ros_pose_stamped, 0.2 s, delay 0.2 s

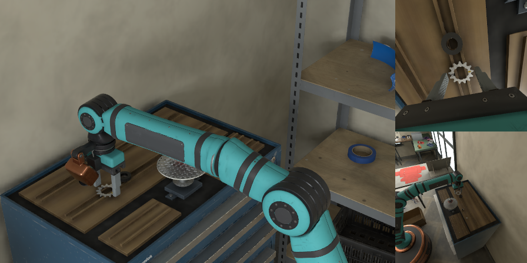R 833 -260 31, 0 0 -100, -92 40 0, 62. Camera 216 1048 1073, 23 -82 -52, -96 -26 -1
pose: {position: {x: 0.8334, y: -0.2597, z: 0.0310}, orientation: {x: 0.549, y: -0.836, z: 0.000, w: 0.001}}
gripper: {position: 0.0624}

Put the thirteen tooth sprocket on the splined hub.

pose: {position: {x: 0.8338, y: -0.2595, z: 0.0240}, orientation: {x: 0.549, y: -0.836, z: 0.000, w: 0.001}}
